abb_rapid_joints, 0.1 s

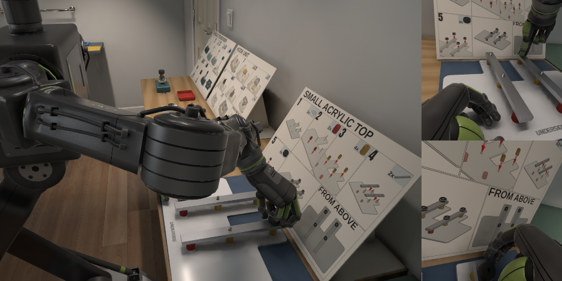R joints 91 46 -112 109 48 -82 114, 500 -253 59, 0 0 -100, 76 -65 0, 32, tips 15 23 124, 24 70 125, 7 70 125, -10 41 64, -22 39 58. L joints -6 15 -50 130 -5 -59 70, 288 -82 28, 1 -71 -70, -100 0 -1, 20, tips 15 -29 124, 24 -64 125, 7 -65 125, -10 -40 66, -21 -39 60. Torso joints 404. Base. Camera 232 -746 544, 21 86 -47, 97 -23 0
T_ROB_R: MoveAbsJ [91.1,45.8,-112.3,109.0,47.6,-82.1,114.1], vmax, fine, tool0;
T_ROB_R: g_MoveTo 31.7;
T_ROB_R: Set_thumb [15.3,23.5,124.4];
T_ROB_R: Set_index [23.8,70.4,125.4];
T_ROB_R: Set_middle [6.6,69.9,125.4];
T_ROB_R: Set_ring [-10.2,40.9,64.0];
T_ROB_R: Set_little [-22.0,39.4,57.5];
T_ROB_L: MoveAbsJ [-6.4,15.5,-50.1,130.0,-5.1,-58.7,70.5], vmax, fine, tool0;
T_ROB_L: g_MoveTo 20.3;
T_ROB_L: Set_thumb [15.2,-29.2,124.2];
T_ROB_L: Set_index [23.7,-64.2,125.3];
T_ROB_L: Set_middle [6.6,-64.7,125.1];
T_ROB_L: Set_ring [-9.7,-40.1,66.5];
T_ROB_L: Set_little [-20.7,-38.9,59.7];
Set_torso [404.5];
Set_base [0.0,0.0,0.0];

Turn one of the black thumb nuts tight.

T_ROB_R: MoveAbsJ [93.6,54.1,-116.2,113.0,41.6,-62.8,91.8], vmax, fine, tool0;
T_ROB_R: Set_thumb [15.5,23.8,124.5];
T_ROB_R: Set_index [23.9,69.9,125.6];
T_ROB_R: Set_middle [6.7,69.9,125.4];
T_ROB_R: Set_ring [-10.2,41.1,65.4];
T_ROB_R: Set_little [-21.0,39.4,59.5];
T_ROB_L: MoveAbsJ [-6.4,15.6,-50.1,129.2,-4.9,-58.5,70.5], vmax, fine, tool0;
T_ROB_L: g_MoveTo 22.3;
T_ROB_L: Set_thumb [15.2,-29.1,123.8];
T_ROB_L: Set_index [23.8,-63.8,125.1];
T_ROB_L: Set_middle [5.4,-68.7,127.6];
T_ROB_L: Set_ring [-9.9,-40.1,65.9];
T_ROB_L: Set_little [-21.2,-39.0,59.8];
Set_torso [405.9];
